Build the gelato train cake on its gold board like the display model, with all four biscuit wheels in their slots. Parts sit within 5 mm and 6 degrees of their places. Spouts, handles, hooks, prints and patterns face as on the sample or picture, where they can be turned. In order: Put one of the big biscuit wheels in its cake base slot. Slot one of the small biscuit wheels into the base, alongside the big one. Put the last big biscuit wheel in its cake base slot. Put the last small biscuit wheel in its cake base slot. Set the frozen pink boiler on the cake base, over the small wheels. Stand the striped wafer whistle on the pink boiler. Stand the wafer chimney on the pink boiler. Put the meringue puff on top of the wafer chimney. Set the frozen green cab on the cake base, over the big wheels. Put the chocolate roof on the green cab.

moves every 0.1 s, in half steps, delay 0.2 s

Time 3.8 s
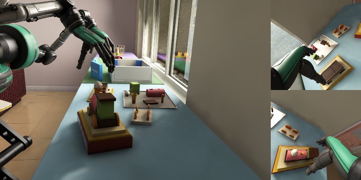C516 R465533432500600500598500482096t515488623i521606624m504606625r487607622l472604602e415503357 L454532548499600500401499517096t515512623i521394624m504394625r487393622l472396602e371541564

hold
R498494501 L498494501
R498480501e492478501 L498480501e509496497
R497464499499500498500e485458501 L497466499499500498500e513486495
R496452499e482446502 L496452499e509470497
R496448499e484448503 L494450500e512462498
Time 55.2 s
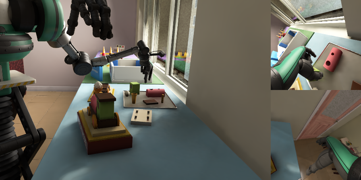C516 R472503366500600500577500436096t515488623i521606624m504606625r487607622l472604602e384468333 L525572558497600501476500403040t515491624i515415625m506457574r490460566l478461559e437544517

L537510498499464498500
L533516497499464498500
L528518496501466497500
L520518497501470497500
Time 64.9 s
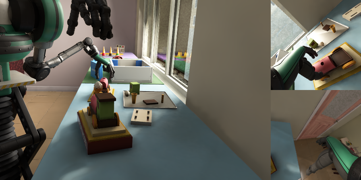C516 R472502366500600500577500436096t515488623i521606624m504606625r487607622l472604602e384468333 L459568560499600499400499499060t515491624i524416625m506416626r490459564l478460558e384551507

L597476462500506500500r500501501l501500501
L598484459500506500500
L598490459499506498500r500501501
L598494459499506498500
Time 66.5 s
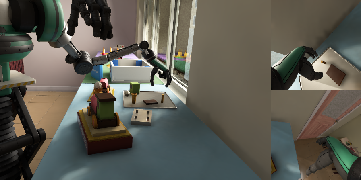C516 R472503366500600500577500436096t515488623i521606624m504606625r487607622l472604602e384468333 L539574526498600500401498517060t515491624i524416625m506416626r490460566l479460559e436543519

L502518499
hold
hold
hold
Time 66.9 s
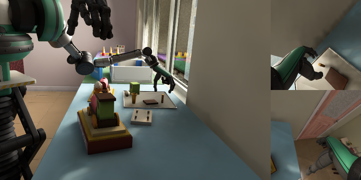C516 R472503366500600500577500436096t515488623i521606624m504606625r487607622l472604602e384468333 L540578526498600500402498518060t515491624i524416625m506416626r490460566l479460559e437544518

L500514500499500498500t500495500i500506500m500506500
L503528501t500489500i500511500m500512500
L501536502t500488500i500512500m500513500
L501534502t500489500i500511500m500508500
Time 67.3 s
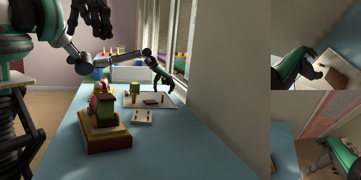C516 R472503366500600500577500436096t515488623i521606624m504606625r487607622l472604602e384468333 L540582526499600500402499518045t515484625i524424625m506424626r490460566l479460559e436544517

L500520500t500495500i500505500m500506500
Lt500497500i500504500
Li500501500m500501500
Lt500496499i499504500m500503499r500500499
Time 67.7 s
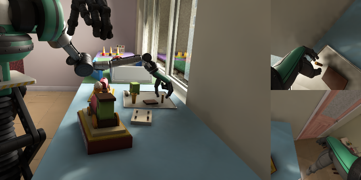C516 R472503366500600500577500436096t515488623i521606624m504606625r487607622l472604602e384468333 L540585526499600500402499518031t515477625i524431625m506432626r490460566l479460559e436545516

Lt500497500i500503500m500504500r501500500
Lt500495500i500505500m500506500
Lt500496500i500505500m500505500r500500501
Lt500495500i500505500m500506500
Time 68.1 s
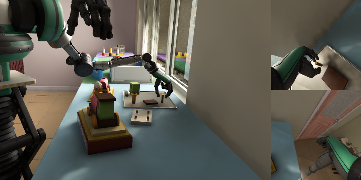C516 R472503366500600500577500436096t515488623i521606624m504606625r487607622l472604602e384468333 L540585526499600500402499518021t515473624i524436625m506437626r491460566l479460559e436545516

Lt500496500i500505500m500506500
Lt500496500i500505500m500505500
Lt500496500i500506500m500506500
Lt500495500i500506500m500506500
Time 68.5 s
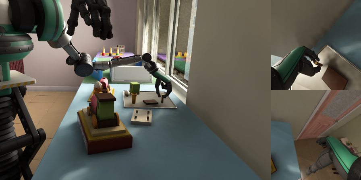C516 R472503366500600500577500436096t515488623i521606624m504606625r487607622l472604602e384468333 L540585526499600500402499518011t515468624i524441626m506443626r490460566l479460559e436545516

Lt500495500i500506500m500506500
Lt500497499i499501499m500502498r500500499
Lt500494497i499502498m500503497r500500497l500500498
Lt500493497
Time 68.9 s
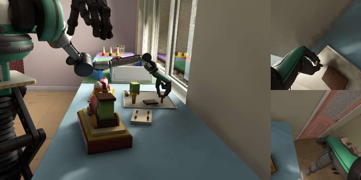C516 R472503366500600500577500436096t515488623i521606624m504606625r487607622l472604602e384468333 L540585526499600500402499518005t516466625i524447626m507446626r490460566l479460559e436545516

L500498500t500495499i500501500m500502499r500500497l500500497
L498484501t500496499i500501500r500500497
L496466501l500500498
L489446504m499503499r500499498l500499498
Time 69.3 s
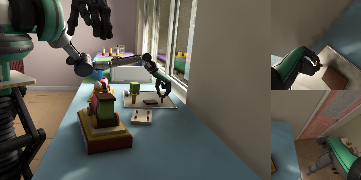C516 R472503366500600500577500436096t515488623i521606624m504606625r487607622l472604602e384468333 L540583527499600500402499518005t516465624i524446625m507445625r490460562l479460556e436545516

L479428505
L460422512
L440426521t499495499i499503499m500504498r500499499
L423440527500500500500t499494499r500499498
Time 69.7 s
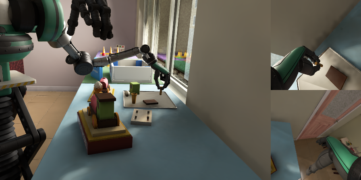C516 R472503366500600500577500436096t515488623i521606624m504606625r487607622l472604602e384468333 L534568529500600500402500518004t516465624i524446625m506446626r490459561l478459554e433544519

L413454529l500500499
L407466531t500493498r500499498l500500498
L404478534
L402488534
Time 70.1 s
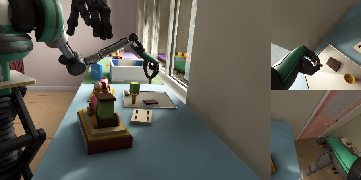C516 R472503366500600500577500436096t515488623i521606624m504606625r487607622l472604602e384468333 L518559534501600500402501517004t515465624i523446625m506446625r490458559l478459553e421546521

L400492535
L400496535
L400502535
L400504535
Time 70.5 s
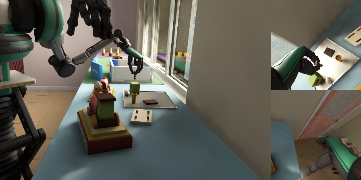C516 R472503366500600500577500436096t515488623i521606624m504606625r487607622l472604602e384468333 L494556543501600500402501517004t515465624i523446625m506446625r490458558l478459552e407549519

L399504533
L399504533
L400506535501498502500e448502474
L408508532
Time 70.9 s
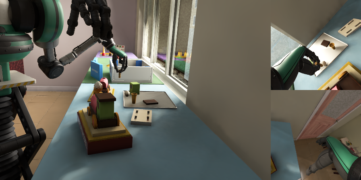C516 R472503366500600500577500436096t515488623i521606624m504606625r487607622l472604602e384468333 L475557549501600500402501518004t515465624i523446625m506446625r490458558l478459552e393549514

L417510529
L434514523t499495498i500502499
L455516516t499496499l501500501
L477510508i500501500r500501501
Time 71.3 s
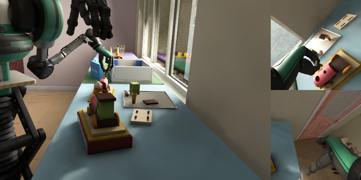C516 R472503366500600500577500436096t515488623i521606624m504606625r487607622l472604602e384468333 L457559556500600500401500517004t515465624i524446625m506446625r490458558l478459552e384549509

hold
L500500500m500503499l500500501
hold
L500502500498500501500
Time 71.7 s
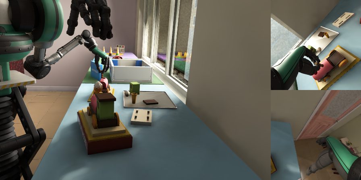C516 R472503366500600500577500436096t515488623i521606624m504606625r487607622l472604602e384468333 L454560557500600500401500517004t515465624i524446626m507446625r490458559l479459553e382549508

L503512501496502501500
L508522504496502501500t499495498m499504498
L507526502
L503528501
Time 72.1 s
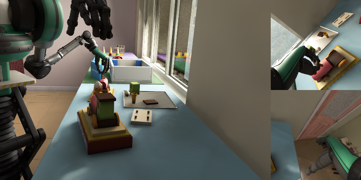C516 R472503366500600500577500436096t515488623i521606624m504606625r487607622l472604602e384468333 L455563557499600498402500518004t515465624i524446626m507446626r490459559l478459554e383549509

L498530501t500495499i499502499
L497532499t500494499
L499524498r500499499l500500499
L500512500
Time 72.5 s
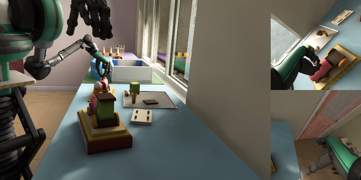C516 R472503366500600500577500436096t515488623i521606624m504606625r487607622l472604602e384468333 L455569557499600498402500518004t515465624i523446625m506446625r490458559l478459554e383550507

hold
Li500502499
Lt500495498m500503499
L500500500t500498500i500501500m500501500
Lt500501500i500499500m500499500
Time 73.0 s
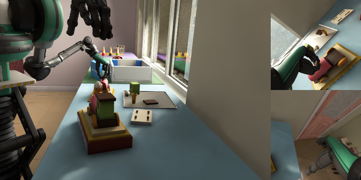C516 R472503366500600500577500436096t515488623i521606624m504606625r487607622l472604602e384468333 L455569557499600498402500518004t515465624i524446625m506446625r490458558l478459553e383551506

L500498500t500501500i500498500
Lt500502500i500498500m500498500
Lt500503500i500497500m500497500
Lt500506500i500493500m500492500r500501501l500500501
Lt500510500i500487500m500486500r500500503l501502503
L500498500t500515500i500483500m500483500r499499504
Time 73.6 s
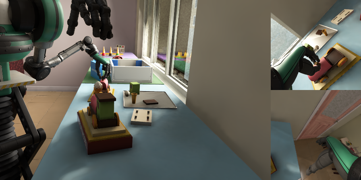C516 R472503366500600500577500436096t515488623i521606624m504606625r487607622l472604602e384468333 L455569557499600498402499518012t515469624i524442625m506442625r490458558l478459553e383551506

L500486500t500513500i500485500m500485500r499500504l501502503
L502470499t500507500l500500502
L512458492500504500500r500500502l500500502
L524454479500506500500r500500502
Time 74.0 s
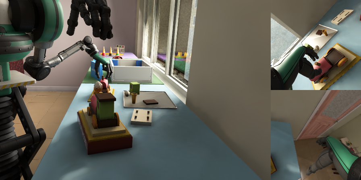C516 R472503366500600500577500436096t515488623i521606624m504606625r487607622l472604602e384468333 L455566557499600498402500517044t515483624i524424625m506424625r490458563l479462557e383550508

L546460463500508500500l500500502
L565472450500508500500r500501501e535506515
L573482443500510500500e542510511
L576490439500510500500r500501501
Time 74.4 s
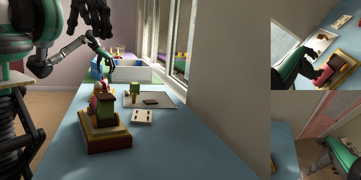C516 R472503366500600500577500436096t515488623i521606624m504606625r487607622l472604602e384468333 L464558550499600498403499523046t515483624i524423625m506423625r490458565l478462559e387549512

L576496439500510500500
L576500439499510498500r500501501
L576506439499510498500
L574514440500510500500
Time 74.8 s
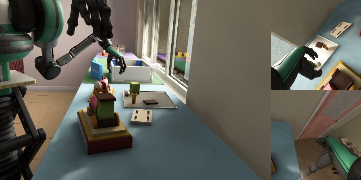C516 R472503366500600500577500436096t515488623i521606624m504606625r487607622l472604602e384468333 L481557536499600499405499530046t515483624i524423625m506423625r490459566l478461559e397551514

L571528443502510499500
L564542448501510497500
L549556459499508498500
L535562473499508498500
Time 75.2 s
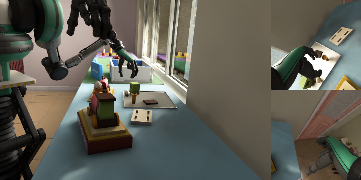C516 R472503366500600500577500436096t515488623i521606624m504606625r487607622l472604602e384468333 L495562525498600499407499537046t515483624i524423625m506423625r490460566l478461559e405552514

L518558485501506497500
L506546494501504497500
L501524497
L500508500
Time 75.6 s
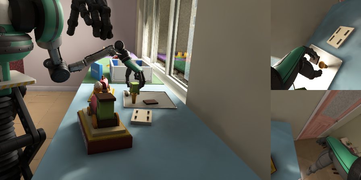C516 R472503366500600500577500436096t515488623i521606624m504606625r487607622l472604602e384468333 L501575520499600500409499542046t515483624i524423625m506423625r490460566l478461559e406554511

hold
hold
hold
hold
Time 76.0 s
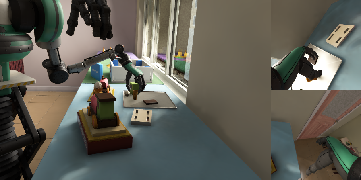C516 R472503366500600500577500436096t515488623i521606624m504606625r487607622l472604602e384468333 L501576520499600500409499542046t515483624i524423625m506423625r490460566l478461559e405554511

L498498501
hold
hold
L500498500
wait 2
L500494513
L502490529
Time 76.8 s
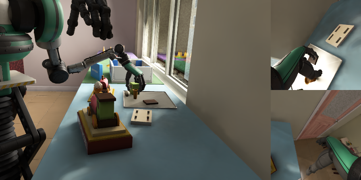C516 R472503366500600500577500436096t515488623i521606624m504606625r487607622l472604602e384468333 L501576520499600500409500542046t515483624i524423625m506423625r490460566l478461559e405554511

L505492545
L507496557
L507498563500502500500
L507502561
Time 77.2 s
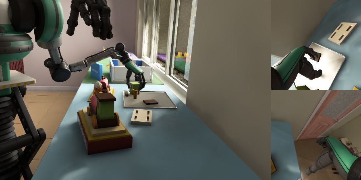C516 R472503366500600500577500436096t515488623i521606624m504606625r487607622l472604602e384468333 L502575531499600500409500542046t515483624i524423625m506423625r490460566l478461559e408552515

L505506551
L502508535
L500506519
hold
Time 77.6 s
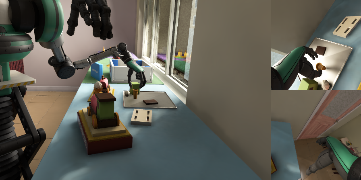C516 R472503366500600500577500436096t515488623i521606624m504606625r487607622l472604602e384468333 L503576540499600499410500543046t515483624i524423625m506423625r490460566l478461559e411549518

hold
hold
L499516498501498502500
L501532497
L500540500
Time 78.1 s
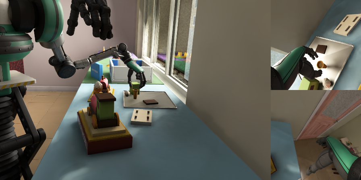C516 R472503366500600500577500436096t515488623i521606624m504606625r487607622l472604602e384468333 L504576540499600500410499543046t515483624i524423625m506423625r490460566l478461559e411549518

L500536500
L500522500
hold
hold
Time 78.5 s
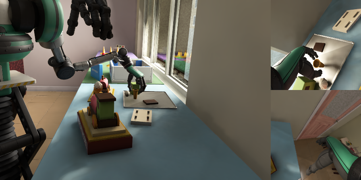C516 R472503366500600500577500436096t515488623i521606624m504606625r487607622l472604602e384468333 L504585540498600500409499542046t515483624i524423625m506423625r490460566l478461559e411551517

hold
Lt500494500i500505500m500505500
Lt500489500i500511500m500511500
Lt500488500i500512500m500512500
Lt500489500i500512500m500512500
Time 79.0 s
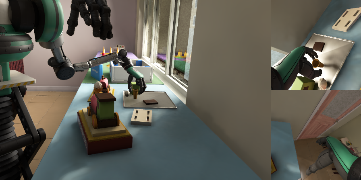C516 R472503366500600500577500436096t515488623i521606624m504606625r487607622l472604602e384468333 L504585540499600500409499542036t515479625i524428625m506427625r490460566l478461559e411551517

Lt500492500i500505500
Lt500497499m500502499r500500499
Lt500494498i499502499r500500497l501499498
Ll501499497
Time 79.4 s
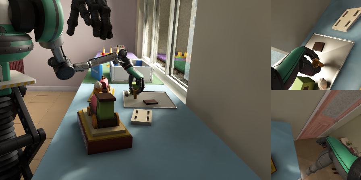C516 R472503366500600500577500436096t515488623i521606624m504606625r487607622l472604602e384468333 L504585540499600500409499542020t515471625i524436626m506436625r490460565l478461559e411551517

L500492500t501492498i499505499m500505499r500500497
L497476499r500500497l501500498
L494454502l500500498
L489430506r500500497l500500498
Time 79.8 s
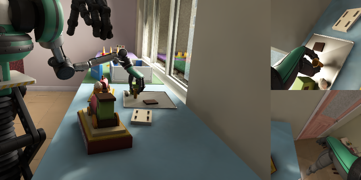C516 R472503366500600500577500436096t515488623i521606624m504606625r487607622l472604602e384468333 L503581540499600500409499542018t515470624i524437626m506437625r490460562l479461556e411550517

L477418512l500499498e499488515
L461414522500500500500
L442424533r500499498l500499498
L426442543
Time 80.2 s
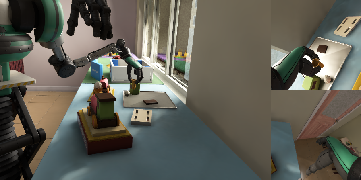C516 R472503366500600500577500436096t515488623i521606624m504606625r487607622l472604602e384468333 L499566543499600500409499542018t515470624i524437626m506437625r490460559l479460554e410547520

L415464549
L410480551r500499499
L406492552e442484503
L407500554e432474507
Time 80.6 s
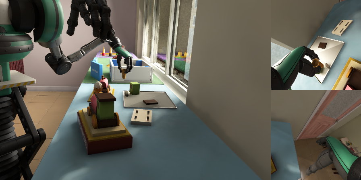C516 R472503366500600500577500436096t515488623i521606624m504606625r487607622l472604602e384468333 L479556555499600500409499542018t515470624i524437626m506437625r490458558l478459552e402545522

L409504553
L413508549
L429514540
L450518528
